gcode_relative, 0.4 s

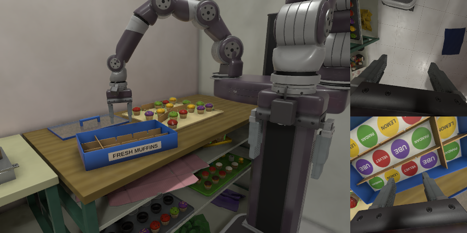R 399 -463 104, 0 0 -100, 86 -50 1, 60. L 466 175 173, 0 0 -100, 0 100 0, 94. Base. Camera 849 275 358, -69 -66 -28, -69 72 -2

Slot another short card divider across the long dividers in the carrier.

T1 G91 G1 X-113.6 Y-29.5 Z9.1 A0.2 B-0.1 C-13.3 S60.2
